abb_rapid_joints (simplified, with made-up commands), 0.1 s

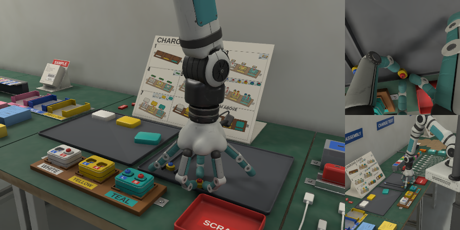R joints 0 52 111 0 18 134, 523 4 11, 0 0 -100, -68 -73 0, 29, tips 0 -23 133, 113 -36 129, 13 18 132, -13 18 133, -109 -35 133. Torso joints 781. Base. Camera 136 -395 370, 57 74 -35, 79 -61 2
MoveAbsJ [-0.4,51.7,110.6,0.0,17.7,133.6], v10, fine, tool0;
g_MoveTo 29.2;
Set_thumb [0.0,-22.9,132.8];
Set_index [112.5,-36.4,129.2];
Set_middle [13.3,18.2,132.4];
Set_ring [-13.3,18.1,132.6];
Set_little [-108.5,-35.3,133.1];
Set_torso [781.3];
Set_base [0.0,0.0,0.0];

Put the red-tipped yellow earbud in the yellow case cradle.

MoveAbsJ [-0.4,51.7,110.7,0.0,17.6,133.6], v10, fine, tool0;
g_MoveTo 21.6;
Set_thumb [0.0,-17.9,132.8];
Set_index [112.3,-36.4,129.7];
Set_middle [10.3,14.2,132.4];
Set_ring [-10.3,14.1,132.6];
Set_little [-112.4,-36.4,129.3];
Set_base [0.1,0.1,0.0];
